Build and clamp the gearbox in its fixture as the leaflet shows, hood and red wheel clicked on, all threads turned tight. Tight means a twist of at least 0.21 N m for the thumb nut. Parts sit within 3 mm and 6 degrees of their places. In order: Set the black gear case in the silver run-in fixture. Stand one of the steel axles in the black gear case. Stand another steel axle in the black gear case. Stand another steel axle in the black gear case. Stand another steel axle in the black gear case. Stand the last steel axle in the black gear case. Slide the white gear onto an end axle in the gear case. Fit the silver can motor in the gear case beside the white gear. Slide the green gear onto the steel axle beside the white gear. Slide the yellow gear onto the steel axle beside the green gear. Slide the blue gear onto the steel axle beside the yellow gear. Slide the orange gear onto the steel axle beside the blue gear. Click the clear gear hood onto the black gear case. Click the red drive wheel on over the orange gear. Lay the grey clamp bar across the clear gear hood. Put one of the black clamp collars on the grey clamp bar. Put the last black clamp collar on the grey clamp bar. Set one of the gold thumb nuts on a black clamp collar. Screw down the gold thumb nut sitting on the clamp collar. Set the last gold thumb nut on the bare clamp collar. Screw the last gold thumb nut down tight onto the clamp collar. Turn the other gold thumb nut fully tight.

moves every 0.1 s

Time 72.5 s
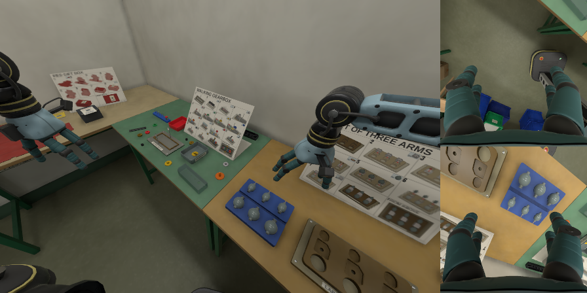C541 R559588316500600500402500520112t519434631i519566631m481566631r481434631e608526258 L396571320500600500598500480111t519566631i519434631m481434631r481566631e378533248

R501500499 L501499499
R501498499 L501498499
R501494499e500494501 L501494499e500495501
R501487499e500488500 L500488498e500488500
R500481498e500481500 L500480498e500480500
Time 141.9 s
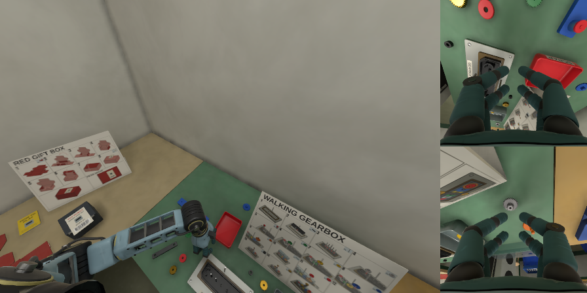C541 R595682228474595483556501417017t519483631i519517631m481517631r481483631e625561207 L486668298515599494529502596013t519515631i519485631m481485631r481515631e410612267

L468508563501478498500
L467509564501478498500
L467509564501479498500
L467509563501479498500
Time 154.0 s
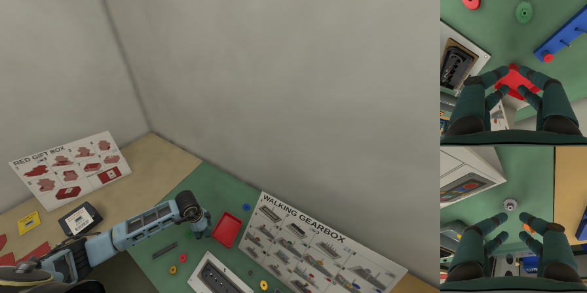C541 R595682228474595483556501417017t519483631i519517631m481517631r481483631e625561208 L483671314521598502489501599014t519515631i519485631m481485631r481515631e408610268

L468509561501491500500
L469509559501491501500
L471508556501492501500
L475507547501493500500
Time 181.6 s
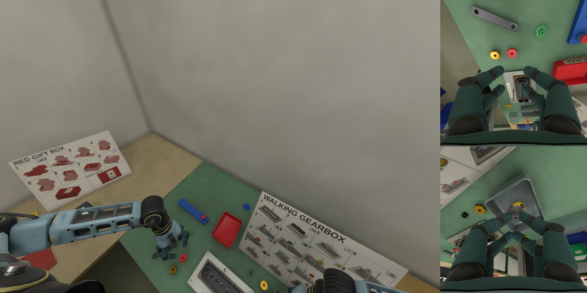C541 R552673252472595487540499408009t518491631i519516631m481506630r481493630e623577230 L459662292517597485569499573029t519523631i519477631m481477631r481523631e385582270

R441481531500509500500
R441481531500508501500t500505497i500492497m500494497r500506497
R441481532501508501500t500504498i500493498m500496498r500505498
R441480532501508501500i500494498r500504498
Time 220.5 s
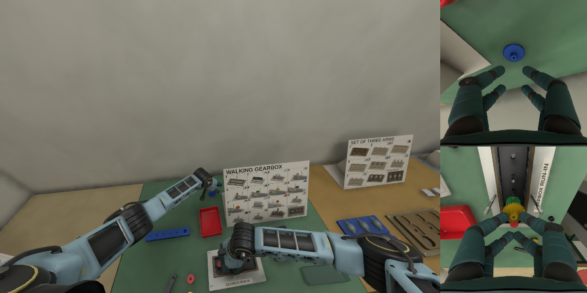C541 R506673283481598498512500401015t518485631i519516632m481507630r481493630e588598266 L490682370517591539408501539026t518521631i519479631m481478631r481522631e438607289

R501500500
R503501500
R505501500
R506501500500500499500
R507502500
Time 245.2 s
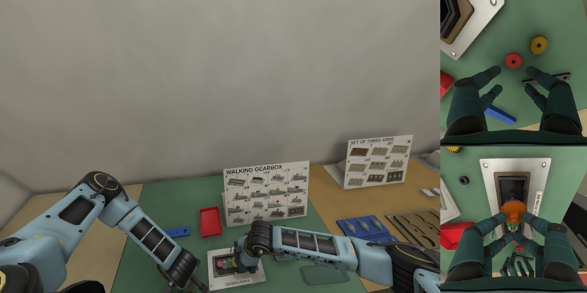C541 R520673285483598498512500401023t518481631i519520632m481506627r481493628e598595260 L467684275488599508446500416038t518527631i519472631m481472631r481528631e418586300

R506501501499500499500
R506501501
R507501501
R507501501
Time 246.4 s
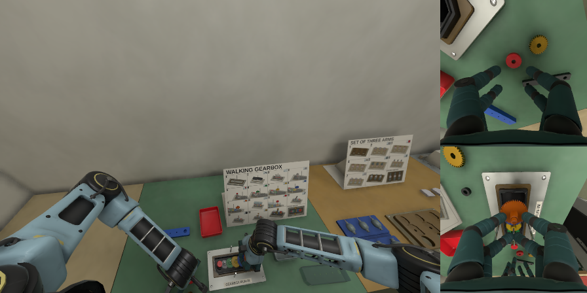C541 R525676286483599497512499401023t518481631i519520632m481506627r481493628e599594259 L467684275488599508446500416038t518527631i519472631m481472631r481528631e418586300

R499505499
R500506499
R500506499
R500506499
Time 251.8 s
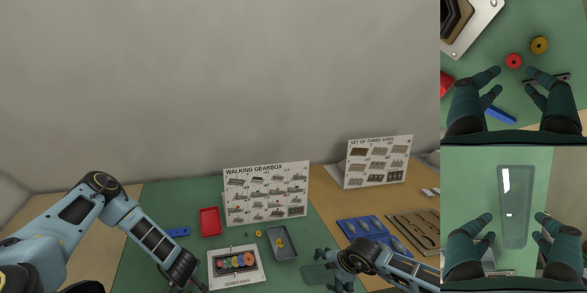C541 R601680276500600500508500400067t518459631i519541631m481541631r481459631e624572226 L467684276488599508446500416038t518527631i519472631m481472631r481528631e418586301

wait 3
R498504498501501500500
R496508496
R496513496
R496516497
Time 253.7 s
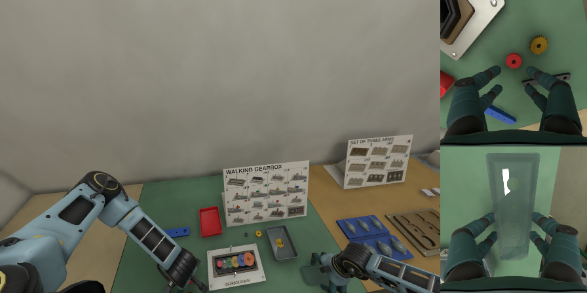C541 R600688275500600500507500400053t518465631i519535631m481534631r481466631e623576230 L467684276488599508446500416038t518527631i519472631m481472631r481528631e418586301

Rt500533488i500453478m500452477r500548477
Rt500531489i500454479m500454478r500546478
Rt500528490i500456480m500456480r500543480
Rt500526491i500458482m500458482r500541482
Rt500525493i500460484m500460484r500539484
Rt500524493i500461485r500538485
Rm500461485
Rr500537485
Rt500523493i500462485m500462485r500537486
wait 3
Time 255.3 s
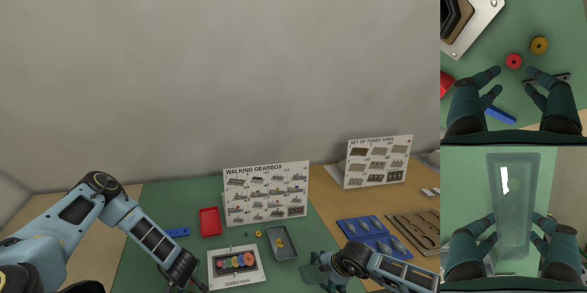C541 R596684275500600500507500400048t518468630i519533631m481533631r481468631e623575229 L467684276488599508446500416038t518527631i519472631m481472631r481528631e418586301

R445475505500499500500
R435476506
R430477506
R429477506500499500500e487516531
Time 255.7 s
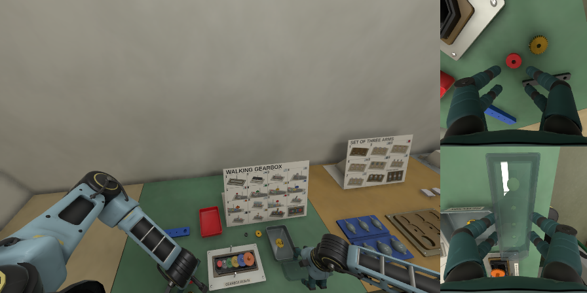C541 R576676278501600500508500400048t518468630i519533631m481533631r481468631e622577233 L467684276488599508446500416038t518527631i519472631m481472631r481528631e418586301

R428477506e483517536
R428477506500498501500e479518540
R428477506
R429477506
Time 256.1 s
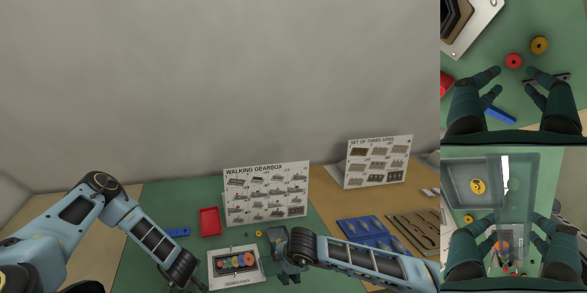C541 R552669280500600500509500400048t518468630i519533631m481533631r481468631e616583245 L467684275488599508446500416038t518527631i519472631m481472631r481528631e418586301

R428477505
R429478506500499500500
R429480506
R431485506500498501500
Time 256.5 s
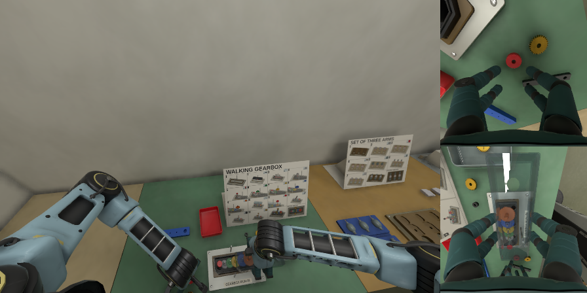C541 R530662283501600500510500401048t518468630i519533631m481533631r481468631e603590259 L467684275488599508446500416038t518527631i519472631m481472631r481528631e418586301

R438498504
R448512503
R465521501
R481522500
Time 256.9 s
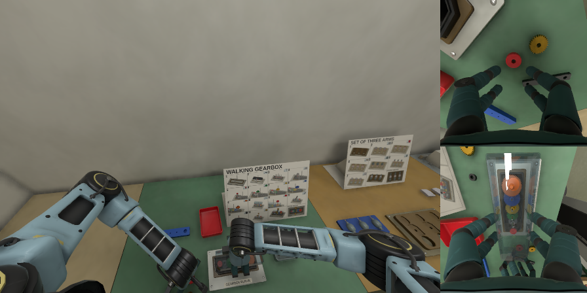C541 R514665284500600500511500401048t518468630i519533631m481533631r481468631e588596267 L467684275488599508446500416038t518527631i519472631m481472631r481528631e418586300

R493516499
hold
hold
hold
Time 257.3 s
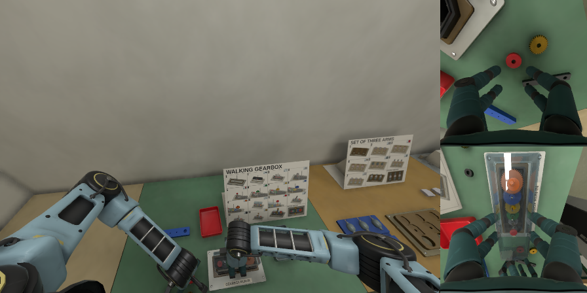C541 R513669284500600500512500401048t518468630i519533631m481533631r481468631e586598267 L467684275488599508446500416038t518527631i519472631m481472631r481528631e418586301

hold
hold
hold
hold
R501500499
hold
R501500499
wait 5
R500504501500499499500
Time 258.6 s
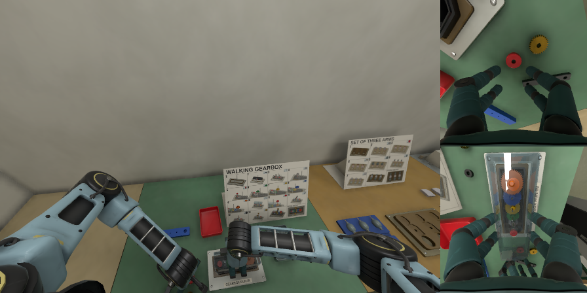C541 R513669284500600500512500401048t518468630i519533631m481533631r481468631e586598267 L467684275488599508446500416038t518527631i519472631m481472631r481528631e418586301

R500508502499499499500e496499503
R500513501e495500502
R500515500
R500517499
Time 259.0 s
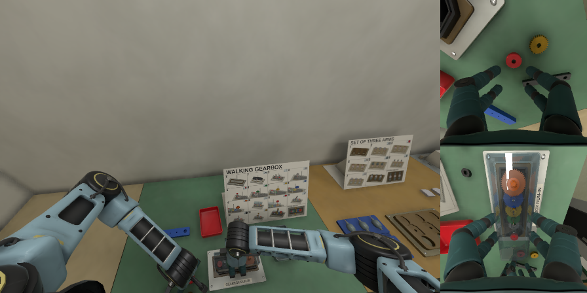C541 R513673285501600499512499401048t518468630i519533631m481533631r481468631e585599267 L467684275488599508446500416038t518527631i519472631m481472631r481528631e418586300

R500517499
R501517499
R501515499
R501510499
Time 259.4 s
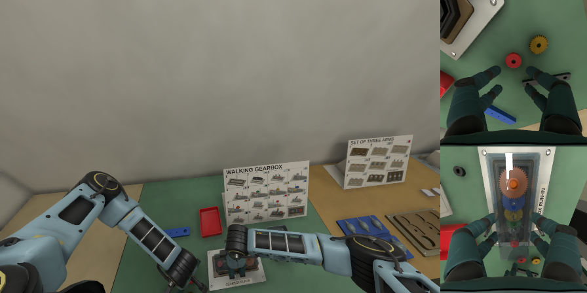C541 R513679285501600499512499401048t518468630i519533631m481533631r481468631e583600266 L467684275488599508446500416038t518527631i519472631m481472631r481528631e418586300

hold
hold
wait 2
R500500499
R500502499
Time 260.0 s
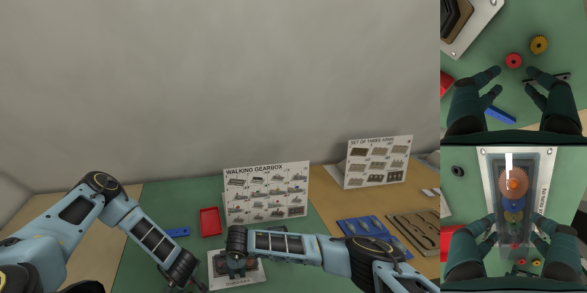C541 R513680285500600499512499401048t518468630i519533631m481533631r481468631e583601266 L467684275488599508446500416038t518527631i519472631m481472631r481528631e418586300

R500504499
R500505499
R500505499
R500504499
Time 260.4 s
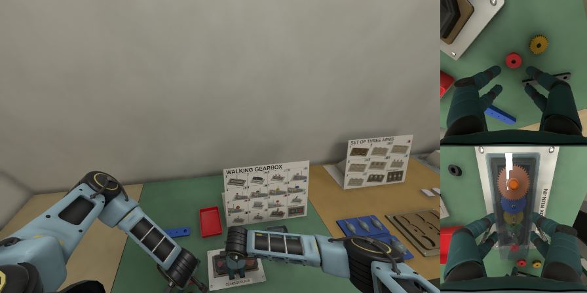C541 R513681285500600499512499401048t518468630i519533631m481533631r481468631e582601266 L467684275488599508446500416038t518527631i519472631m481472631r481528631e418586300

R500504499t501523494i499462485m499461485r499537485
R500504499
hold
hold
R500499499
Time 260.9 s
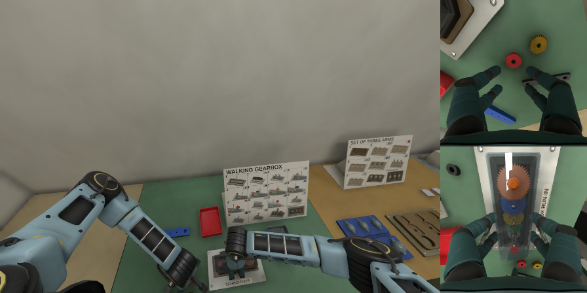C541 R513682285500600499513499401048t519468630i519533631m481533631r481468631e582602266 L467684276488599508446500416038t518527631i519472631m481472631r481528631e418586301

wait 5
R501501499
R501502499
R501504499
R501506499
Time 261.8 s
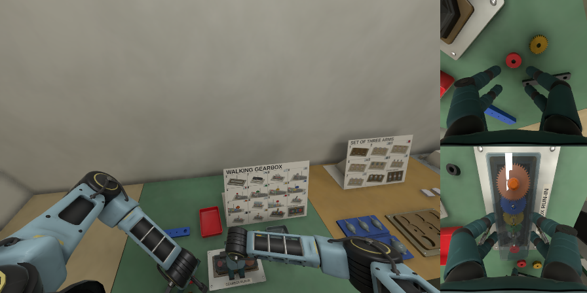C541 R513682285500600499512499401048t519468630i519533631m481533631r481468631e582602266 L467684276488599508446500416038t518527631i519472631m481472631r481528631e418586301

R501507499
R501509499
R501510499
R501512499500501500500
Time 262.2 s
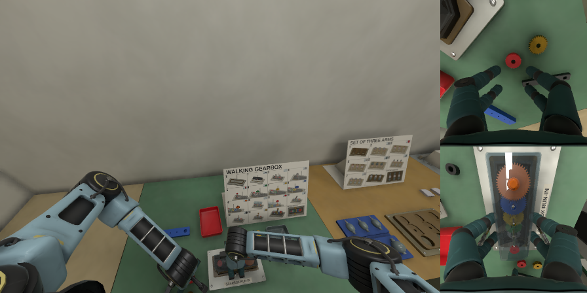C541 R513683285500600499512499401048t519468630i519533631m481533631r481468631e582602266 L467684276488599508446500416038t518527631i519472631m481472631r481528631e418586301

hold
hold
R500500500500500500500
Rt500524493
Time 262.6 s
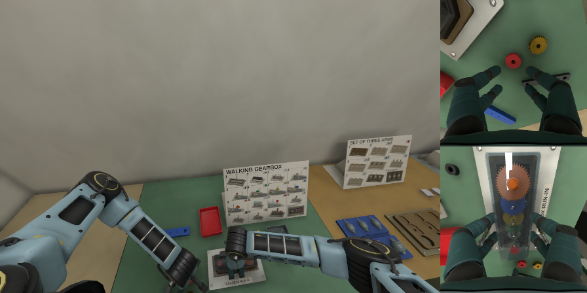C541 R513683285500600500512500401048t519468630i519532630m481533631r481468630e582602266 L467684276488599508446500416038t518527631i519472631m481472631r481528631e418586301

hold
hold
hold
hold
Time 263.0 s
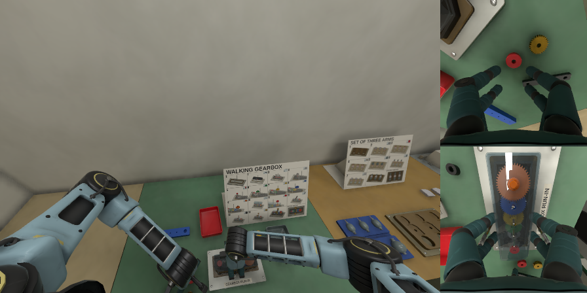C541 R513682285500600499512499401048t519468630i519533630m481533631r481468630e582602265 L467684276488599508446500416038t518527631i519472631m481472631r481528631e418586301

R500499499 L500500499
hold
hold
hold
R500500499t500519495i500468490m500468490r500531490 L500504499
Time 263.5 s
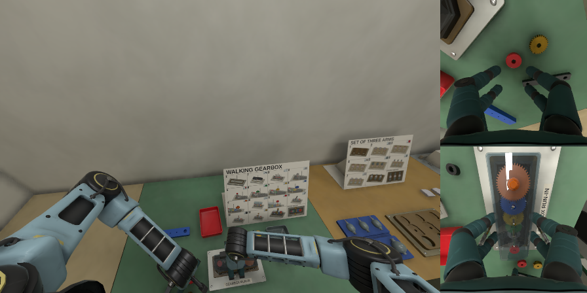C541 R513682285500600499512499401048t519468630i519533630m481533631r481468630e582602265 L467684275488599508446500416038t518527631i519472631m481472631r481528631e418586300

R501501499t500508499i500487498m500487498r500512498 L500508499
Rt500499500i500501500m500501500r500499500 L501514499
Rt500497500i500503500m500503500r500497500 L501518499
Rt500496500i500504500m500505500r500496500 L501518499
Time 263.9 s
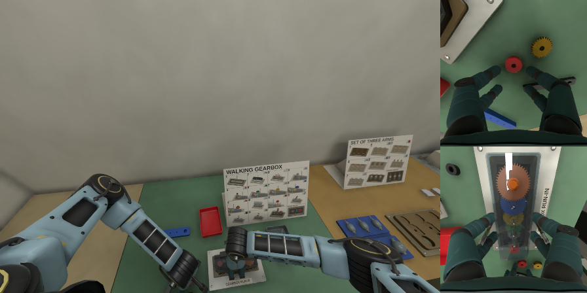C541 R513683285500600500512500401054t519465630i519535631m481535631r481465631e582602265 L467689275488599508446500416038t518527631i519472631m481472631r481528631e420588300

Rt500492500i500507500m500507500r500492500 L501515499
Rt500493501
R500498499t500496501i500504500m500503500r500496500 L500504499t500494500i500507500m500506500r500494500
R500493499 Lt500488500i500512500m500512500r500488500
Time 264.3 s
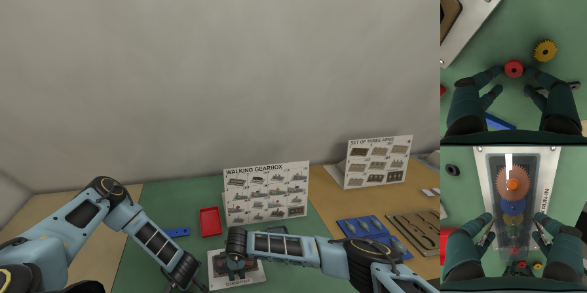C541 R513683285500600500512500401067t519458631i519541631m481541631r481459631e582602265 L467691275489599508446500416035t518525631i519474631m481475631r481525631e421590299

R500486499 Lt500488500m500512500r500488500
R500477500 Li500513500m500511500r500489500
R501471500 Lt500498499i500505498m500502499r500498499
R501466499 Lt500494497i500510496m500504497r500495497
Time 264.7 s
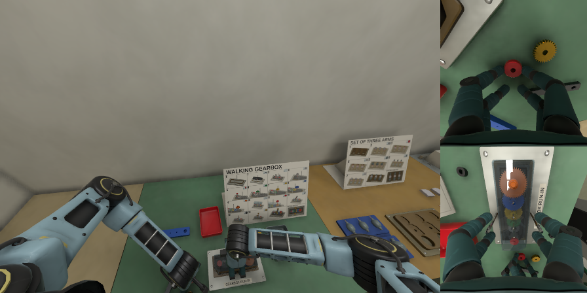C541 R513675285500600500512500401067t519459631i519541631m481541631r481459631e584600266 L467691276489599508446500416026t518520632i519478632m481485631r481515631e420590299

R503463498t500506500i500493500m500494500r500507500 Li500510496m500503497
R511461496t500512500i500488500m500488500r500512500 Lt500491497i500514496m500506497r500493497
R523461492t500504500i500497500m500497500r500503500 Lm500505499
R538469488t500504500i500493500m500493500r500507500 Lr500497499
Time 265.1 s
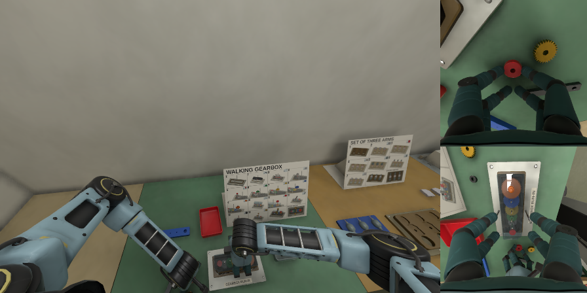C541 R516664284500600500512500401051t519467631i519534631m481534631r481467631e589596267 L467691275489599508446500416025t518519631i519478631m481490628r481509628e420590299

R551481484t500504500
R560493481t500504500
R564500479t500503500
R566504478t500504499i500495499m500494499r500505499
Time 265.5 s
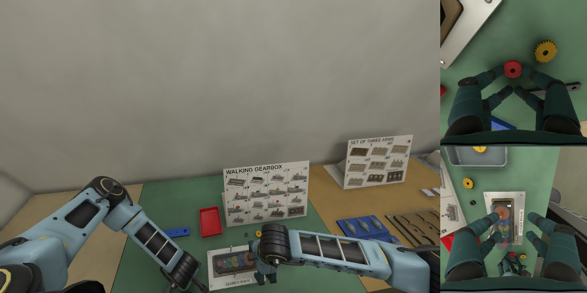C541 R536660278499600500512500401043t519470631i519529631m481530631r481471631e605589257 L467691276489599508446501416025t518519631i519478631m481492628r481508628e420590299

R566506478t500501500i500499500m500499500r500501500
R566506479r500499500
R565506479
R561505480
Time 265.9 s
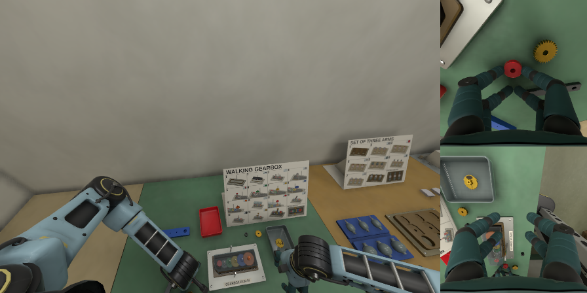C541 R557662271499600500512500401041t519471631i519528631m481528631r481471631e619580240 L467691276489599508446501416025t518519631i519478631m481492628r481508628e420590299

R556505482
R544504486
R531503490
R517501494
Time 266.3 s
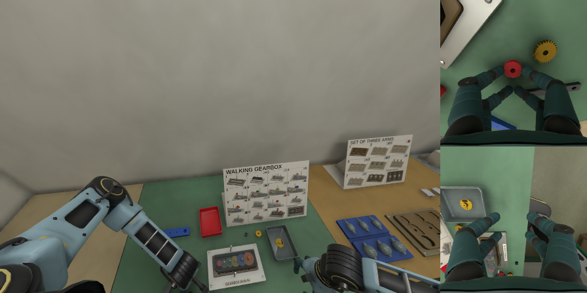C541 R571663267499600500512500401041t519471631i519528631m481528631r481471631e624572227 L467691276489599508446501416025t518519631i519478631m481492628r481508628e420590300

hold
R502500498
hold
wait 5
L499496500500498501500
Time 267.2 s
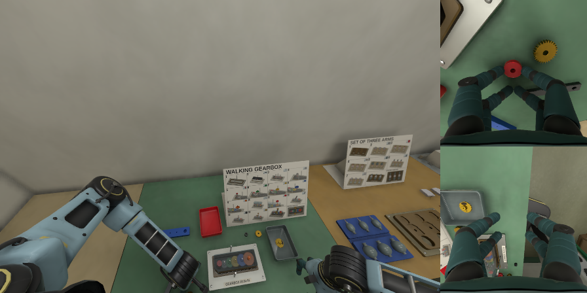C541 R573664266500600499512499401041t519471631i519528631m481528631r481471631e625571225 L467691276489599508446500416025t518519631i519478631m481492628r481508628e420590300

L498490500500495501500
L498484503500485500500
R499499499 L497482506500475500500
L497483509500465500500
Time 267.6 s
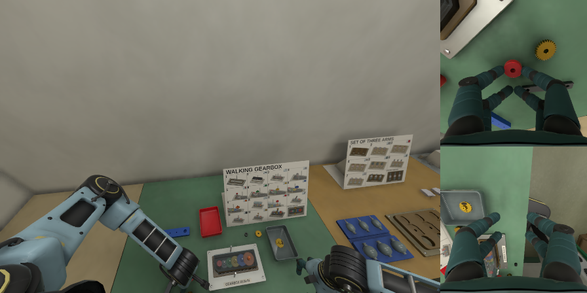C541 R573664266500600499512499401041t519471631i519528631m481528631r481471631e625571225 L467688276488599506454500411024t518519631i519478631m481492628r481508628e417588299

L497484510500459500500
L498485511500456500500
L498486511500455500500
L499487511500455500500
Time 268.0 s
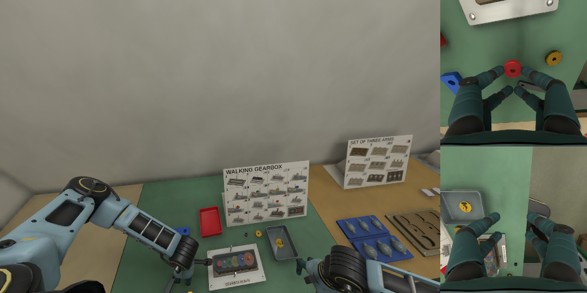C541 R573663266500600499512499401041t519471631i519528631m481528631r481471631e625571225 L466682280486599499504500400024t518519631i519478631m481492628r481508628e411587297

L500488510500455500500
L501488511500455500500
L501488512500455500500
L502487512500455500500
